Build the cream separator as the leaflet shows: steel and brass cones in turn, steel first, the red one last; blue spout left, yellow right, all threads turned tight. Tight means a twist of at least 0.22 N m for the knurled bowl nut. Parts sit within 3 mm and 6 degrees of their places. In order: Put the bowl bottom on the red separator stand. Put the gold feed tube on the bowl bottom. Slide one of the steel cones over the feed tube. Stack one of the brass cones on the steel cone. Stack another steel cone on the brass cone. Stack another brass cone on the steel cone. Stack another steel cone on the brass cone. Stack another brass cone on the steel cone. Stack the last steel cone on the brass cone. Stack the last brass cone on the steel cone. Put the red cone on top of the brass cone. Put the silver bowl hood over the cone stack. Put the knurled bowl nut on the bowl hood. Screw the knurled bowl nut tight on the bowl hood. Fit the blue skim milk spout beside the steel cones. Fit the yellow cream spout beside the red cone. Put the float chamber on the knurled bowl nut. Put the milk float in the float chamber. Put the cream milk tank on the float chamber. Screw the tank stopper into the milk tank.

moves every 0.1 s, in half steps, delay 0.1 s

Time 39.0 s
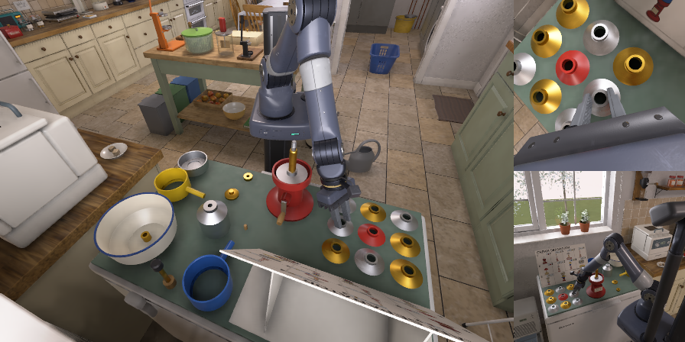C544 R555653346527590466422500438030e527531412

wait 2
R498480502
R496460503500498500500
R493436505500496498500
R486416511500494498500
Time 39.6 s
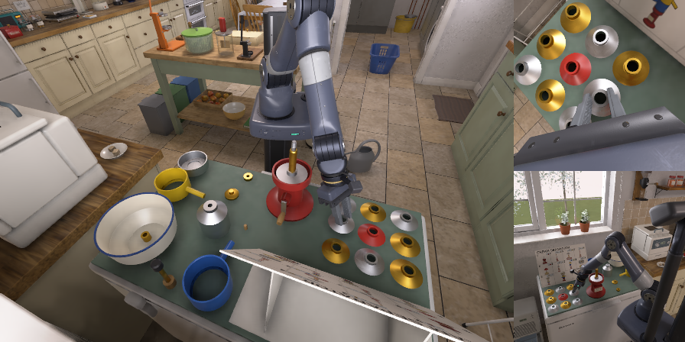C544 R555648346527590466422500437030e526529414

R479408518500494500500
R473404521500494500500
R469408521500496500500
R468408524500496500500
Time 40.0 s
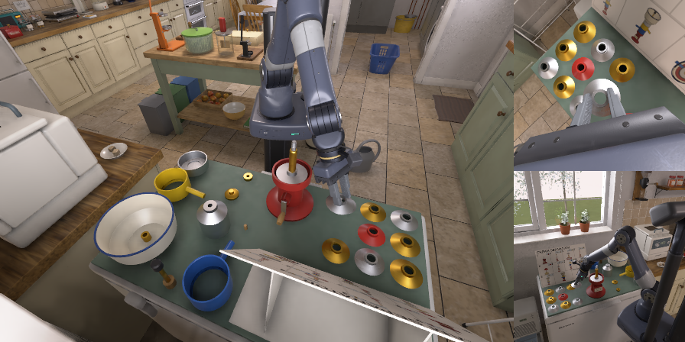C544 R550628350529590467425500434030e521517426

R468410524500494500500
R464408524500494500500
R462410527500494500500
R462412527
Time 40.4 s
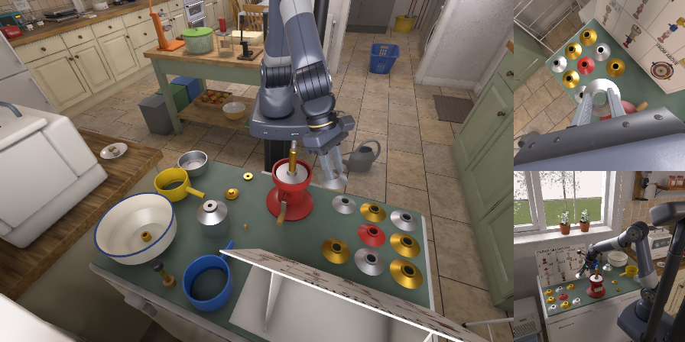C544 R542608355530590468428500431030e515508441

R456414530500496500500
R453422532502494500500
R446436538502492500500
R440454543500492500500
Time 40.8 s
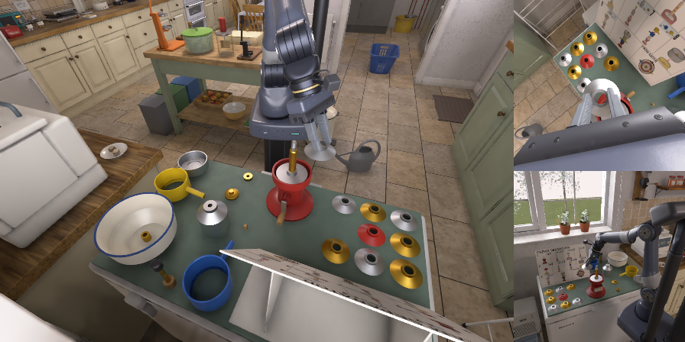C544 R532590361532590470431500428030e511503455

R440476543500494500500
R447498537
R466514524500498500500
R484518513
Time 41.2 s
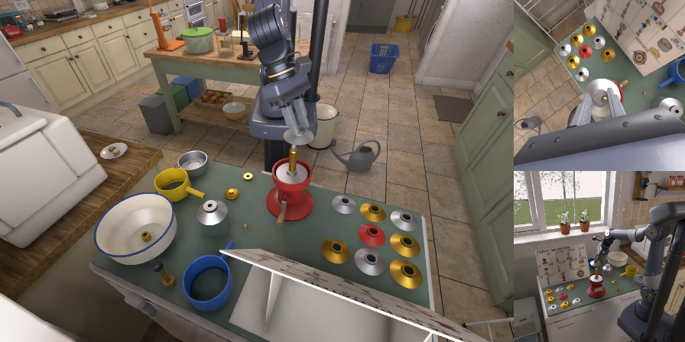C544 R521586369533590471433500426030e509501464

R493514505
hold
hold
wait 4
R500512500500500502500
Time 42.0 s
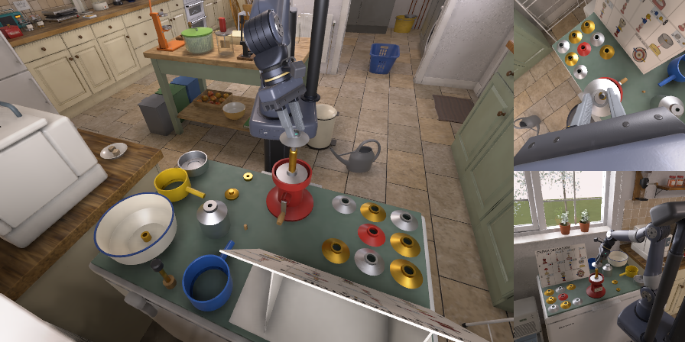C544 R519589371533590471434500425030e508501464

R500528500
R500542500502500502500
R500550500
R500542502
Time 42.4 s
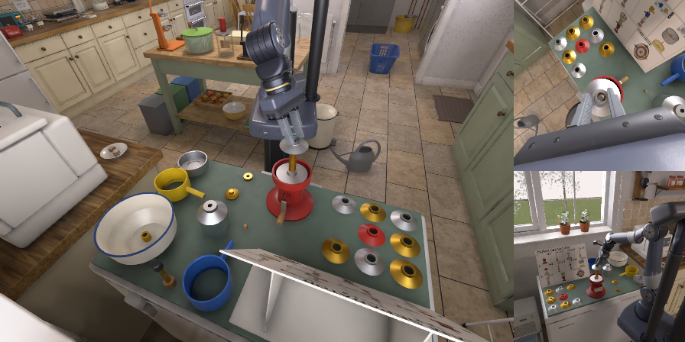C544 R519596370532591472434500425030e508502461

R498530502
R498522502
R498526502
R500540502
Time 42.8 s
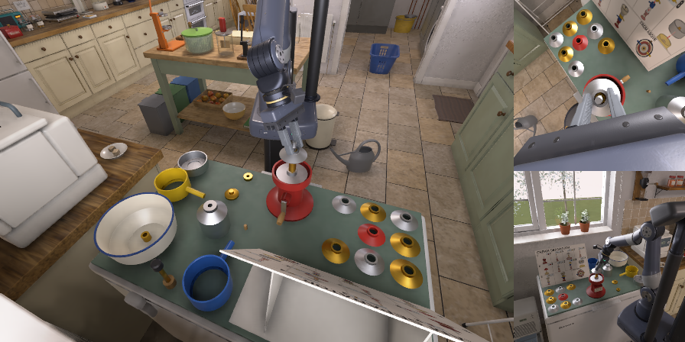C544 R519603370532591472434500425030e508503457

R500556500
R498560502
R498554502
R498538502
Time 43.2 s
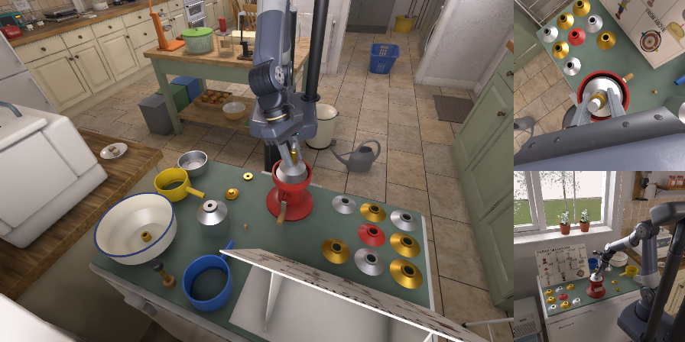C544 R519615370532591472434500425030e507505450

R498522502
R498508502
R500502502
hold
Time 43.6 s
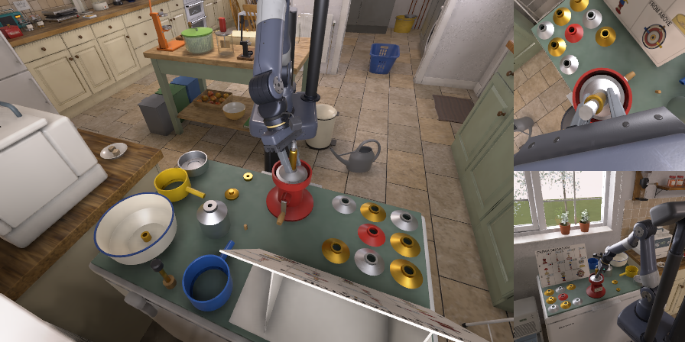C544 R519619370532590471434500425030e506506446

hold
R498500502500500500517
hold
hold
R500500500
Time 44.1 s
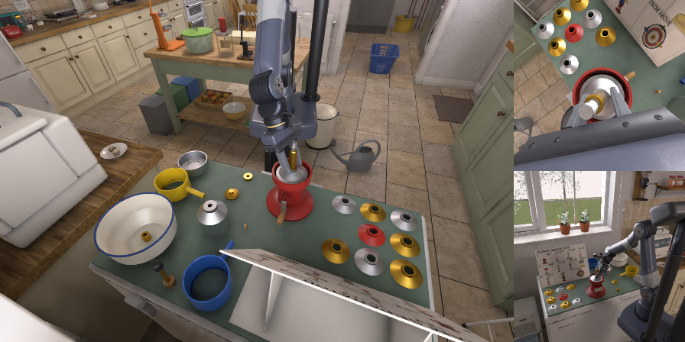C544 R519619370532590471434500425045e506506446

hold
hold
hold
R498480502
R498458502
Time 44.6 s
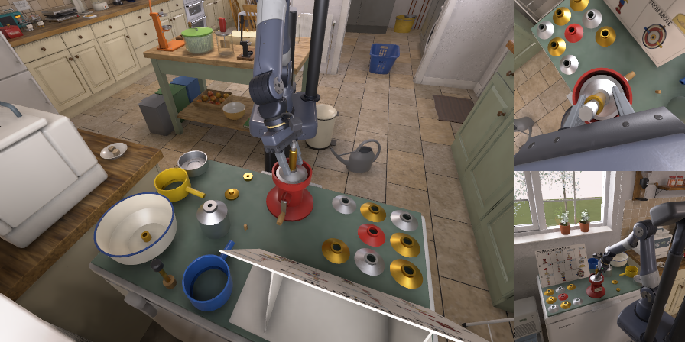C544 R519620370532590472434500425047e506506446

R500434500
R500418500
R500414500
R500420500
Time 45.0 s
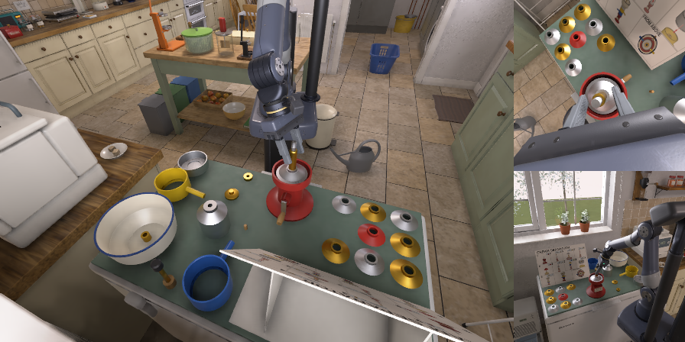C544 R519606370532591471434500425047e507503455

R501440496
R506462489
R519480466
R531492446
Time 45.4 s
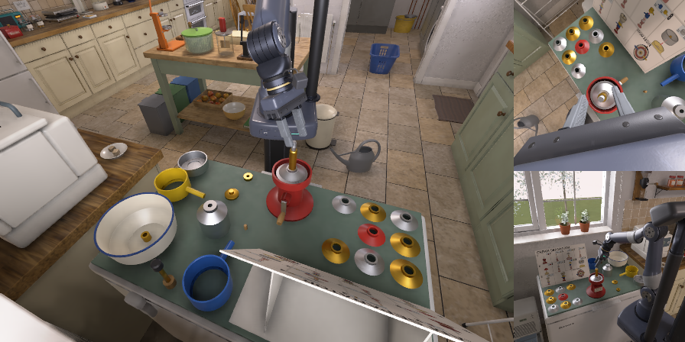C544 R520593369531591472434500425047e508502461

R540512434
R545528430
R542546434498500498500
R536562439
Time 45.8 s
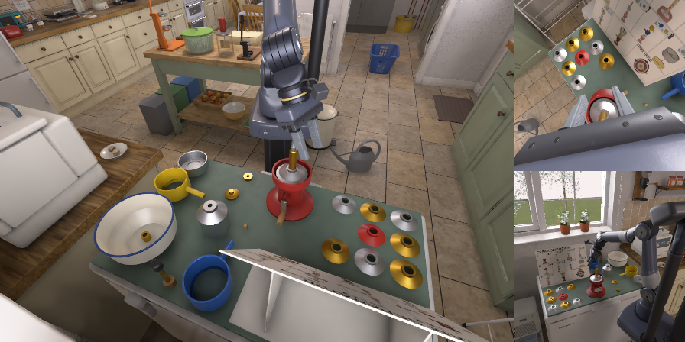C544 R528595356531591472434500425047e510505448

R531574446
R530578450
R529580455
R525584457
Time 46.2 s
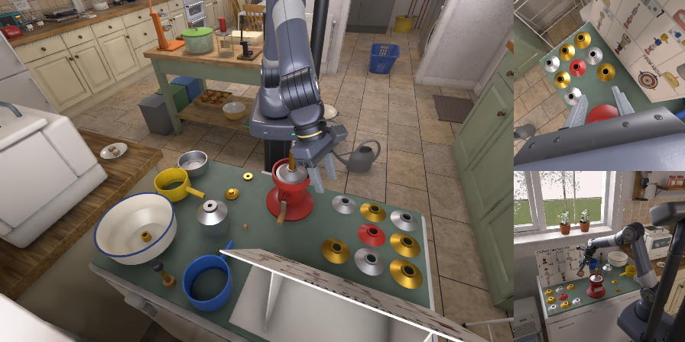C544 R536611343532590472434500425047e513513431

R526582459
R528582459500500498503
R524576461
R520570464
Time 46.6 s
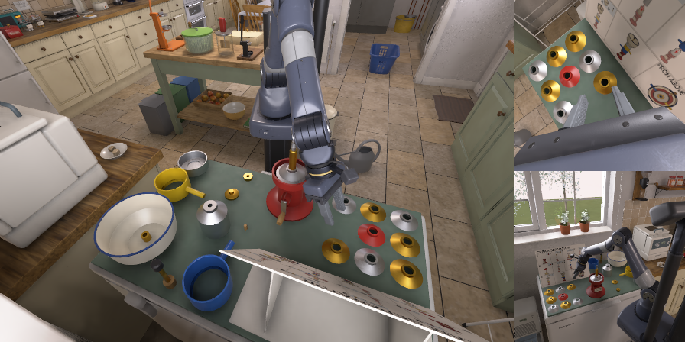C544 R543629333533590472434500425050e516525416

R516552473
R511536484498500500500
R505516493
hold
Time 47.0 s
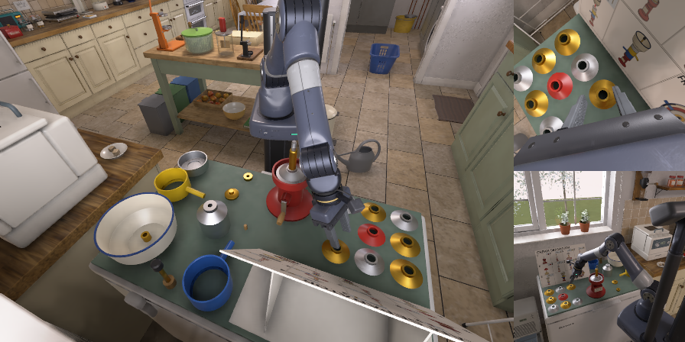C544 R547642327533590472434500425050e519535408

hold
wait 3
R499498504
hold
hold
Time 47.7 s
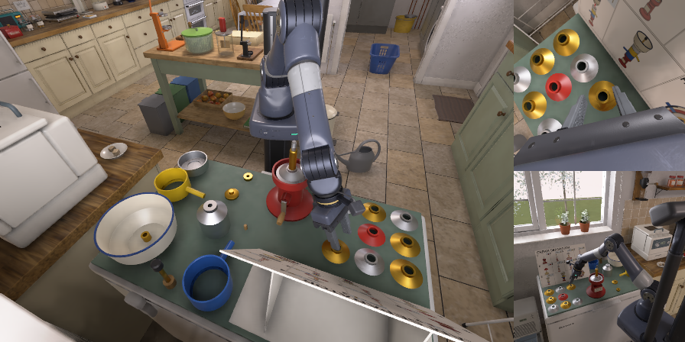C544 R547643326533590471434500425050e519535407

R498496502
hold
R498498502
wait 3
R498514502500500500497
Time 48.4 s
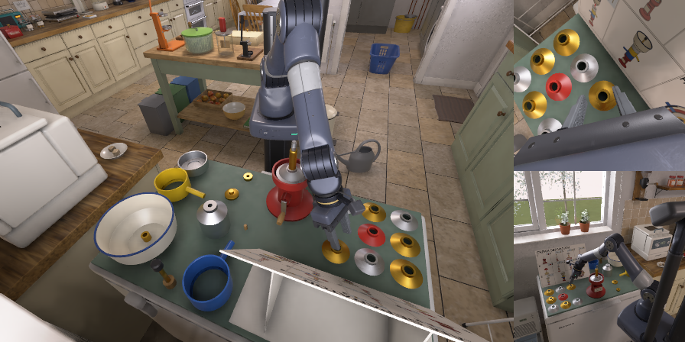C544 R547642326533590471434500425050e519535407

R498532502
R498538500500500500496
R498536500500500500493
R498530502
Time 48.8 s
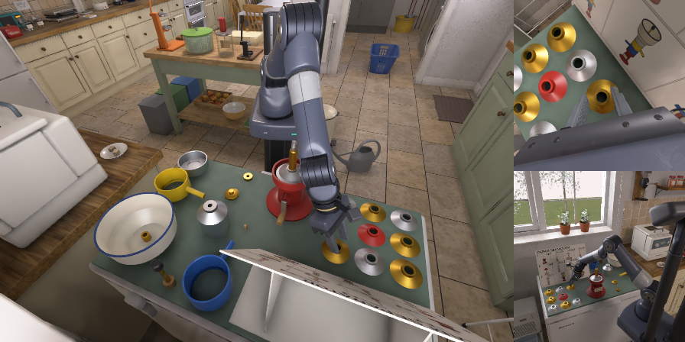C544 R547649326532590472434500425040e519539405

R498522502
R498510502
hold
hold
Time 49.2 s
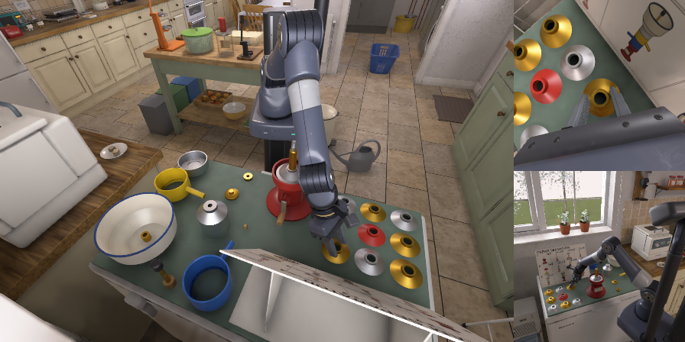C544 R547654326532590472434500425040e519542403

hold
R500498502498500498460
hold
R498498502500500500500
hold
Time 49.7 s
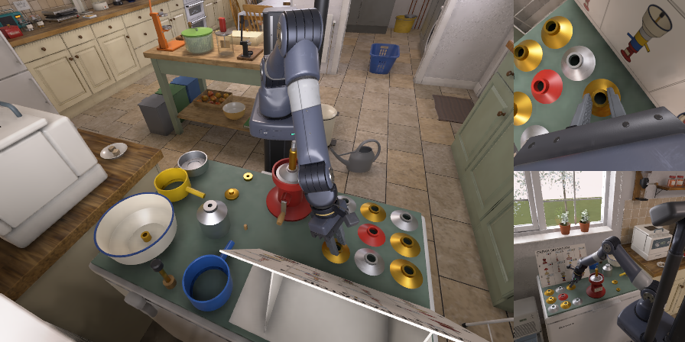C544 R547653326533590471434500425029e519541403

hold
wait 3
R498480502
R497458505
R492432512
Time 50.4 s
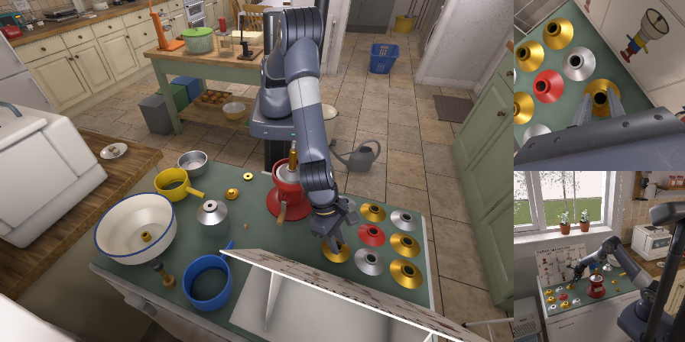C544 R547651326533590471434500425029e519541403

R487414520
R483402529
R480404536
R476406539
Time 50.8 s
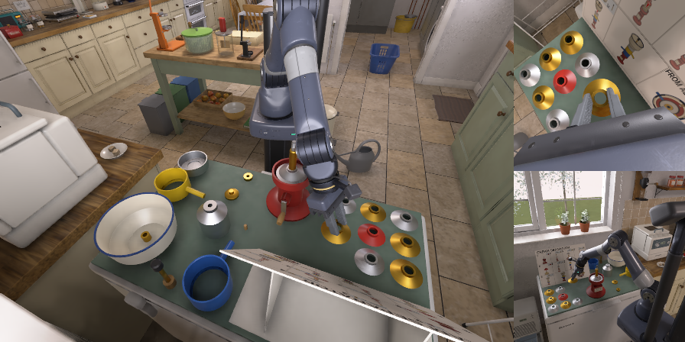C544 R544632331533590471434500425029e517529413

R474406541
R473408543
R471410545
R472410547
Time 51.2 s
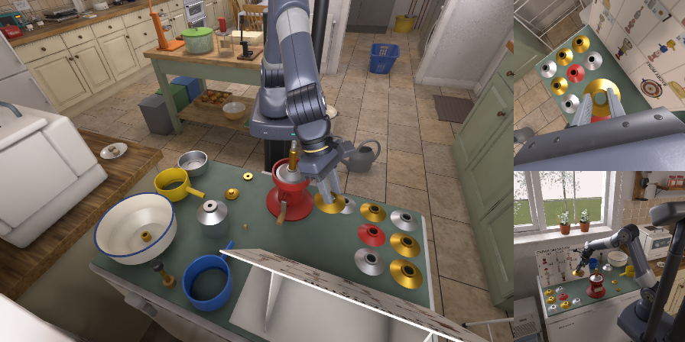C544 R538612340533590471434500425029e514516427

R470414548
R466418552
R464422561
R459438568
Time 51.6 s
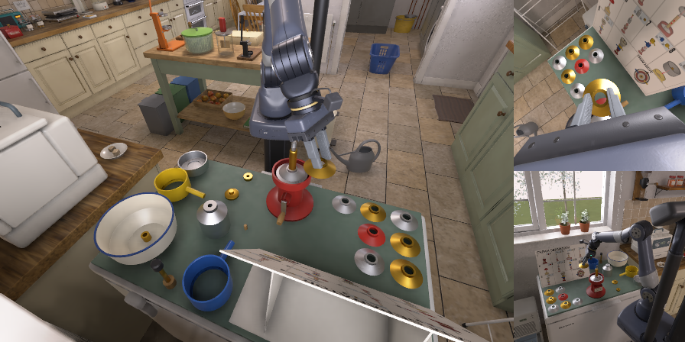C544 R532595349533590471434500425029e511507443

R455458572
R455480572
R460498566
R473512543
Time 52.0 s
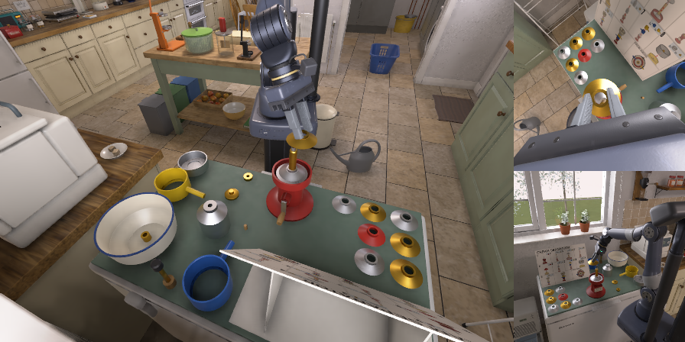C544 R521585366533590471434500425029e509502460

R485518521
R495514507
hold
hold
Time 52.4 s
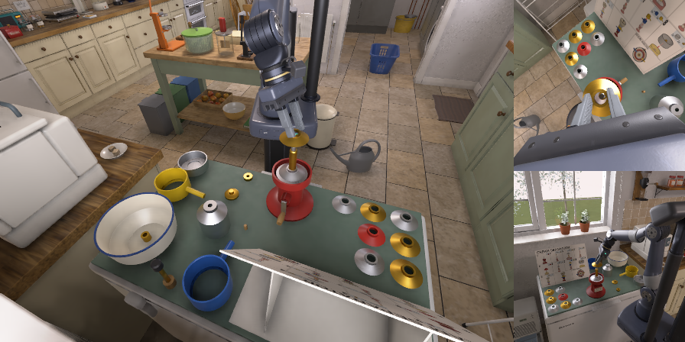C544 R519588371533590471434500425029e508501464

hold
hold
hold
R500500500
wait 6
R500510500
R500524500
R498540502
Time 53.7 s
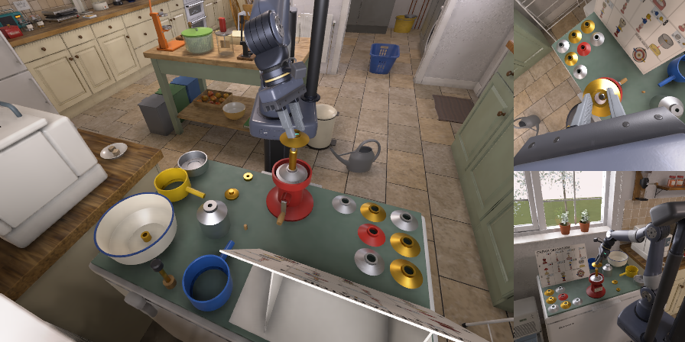C544 R519589370533590471434500425029e508501463

R498548502
R498542500
R500530502
R500522502
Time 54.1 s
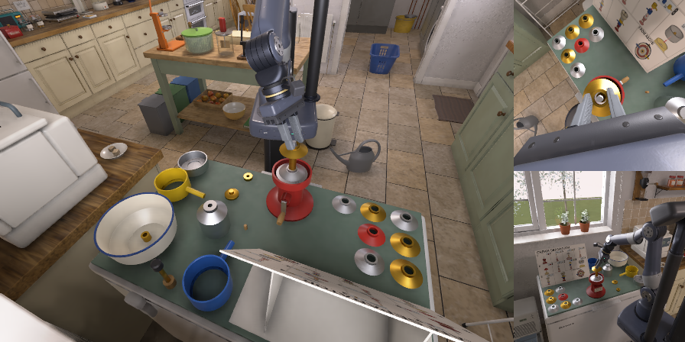C544 R519599370533590471434500425029e508502459

R498522502
R498536502
R498550500
R500554500
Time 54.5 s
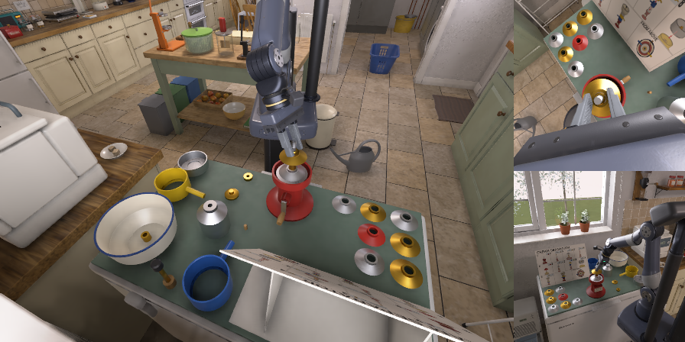C544 R519605370533590471434500425029e507503455

R498550502
R499536504
R498520502
R500510502
